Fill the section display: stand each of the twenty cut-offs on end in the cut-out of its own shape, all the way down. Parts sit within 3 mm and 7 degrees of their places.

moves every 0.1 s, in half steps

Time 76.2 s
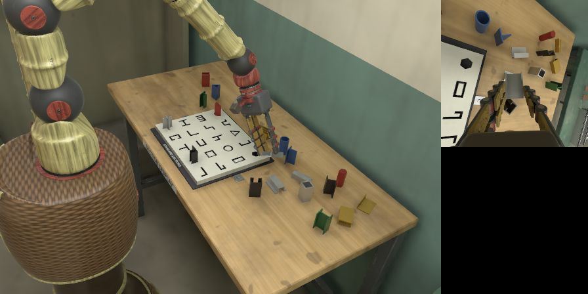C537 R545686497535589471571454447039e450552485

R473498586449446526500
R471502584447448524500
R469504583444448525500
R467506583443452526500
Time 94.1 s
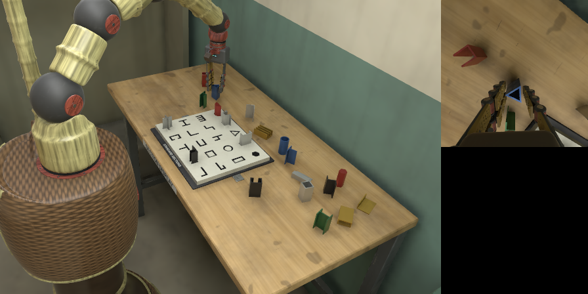C537 R504706622499600500591501459037e455580545

R500496497500500500467
hold
hold
hold
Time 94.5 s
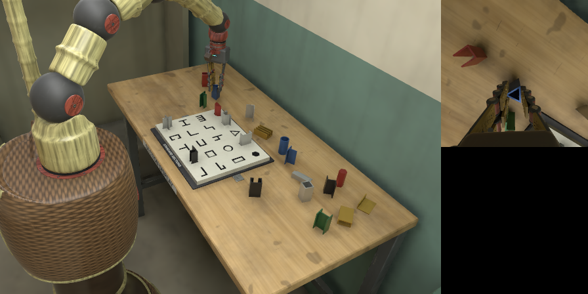C537 R504706622499600500591501459023e455581545

hold
R498486499
R498476499
R498458499
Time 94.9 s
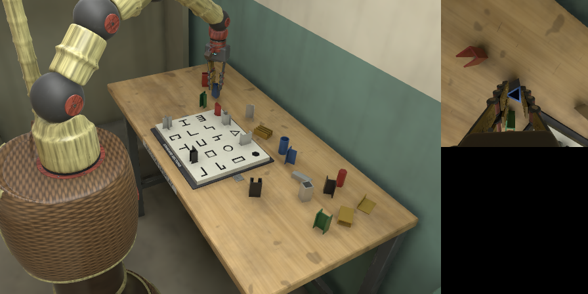C537 R504704622499600500591501459023e455580544

R498448496
R498444496
R498454496
R500472497
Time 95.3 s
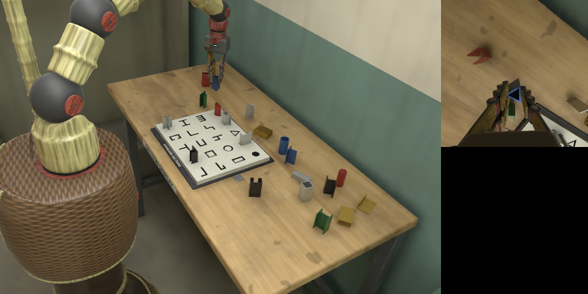C537 R504694622499600500591501459023e453575542

Re502520501
R500496497
hold
hold
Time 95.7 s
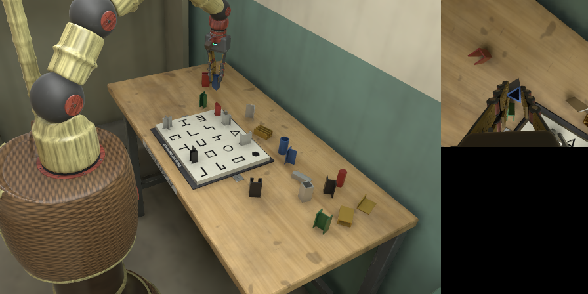C537 R504694622499600500591501459023e453575542

hold
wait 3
R499472492
R502448481
R510420462
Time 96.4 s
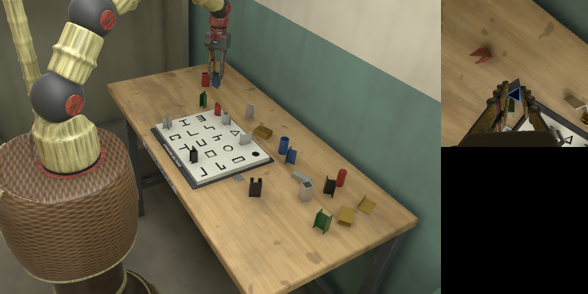C537 R504690621500600500591500459023e453572540

R516416438500502500500
R527428412500504500500
R532452390499506502500
R535476377499506502500
